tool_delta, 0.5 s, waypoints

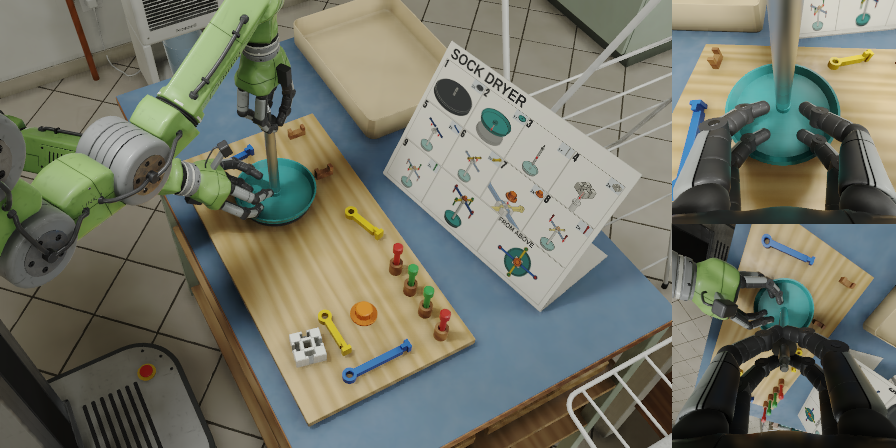R -116 872 886, 0 100 0, 55 0 84, 0, tips 19 -7 146, 18 5 145, -18 9 146, -18 -8 145. L -148 1043 867, 69 63 36, 46 0 -89, 31, tips 19 24 147, 18 -24 147, -18 -24 147, -18 24 147. Base. Camera 1108, 0 80 60, 100 0 0

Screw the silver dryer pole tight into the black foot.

R498502468500500490552t499474500i500528502m500524501r500473502 L496498497500497499499t500499500i500500500m500498502r500500501 B500500500
